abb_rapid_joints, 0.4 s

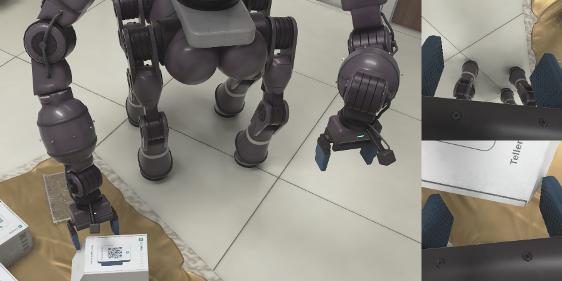R joints 50 44 -52 50 39 -13 23, 515 -393 193, 28 7 -96, 23 -97 0, 94. L joints 70 24 -15 98 24 -112 35, 719 123 588, 0 0 -100, 0 -100 0, 94. Torso joints 18. Camera 1447 -419 1402, -69 23 -68, 25 96 7
T_ROB_R: MoveAbsJ [49.7,43.6,-52.4,50.3,38.6,-12.9,22.7], vmax, fine, tool0;
T_ROB_R: g_MoveTo 94.0;
T_ROB_L: MoveAbsJ [70.2,23.7,-14.9,97.6,23.9,-111.9,34.9], vmax, fine, tool0;
T_ROB_L: g_MoveTo 94.0;
Set_torso [18.4];

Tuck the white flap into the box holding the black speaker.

T_ROB_R: MoveAbsJ [49.5,42.0,-50.3,50.4,35.7,-14.4,23.5], vmax, fine, tool0;
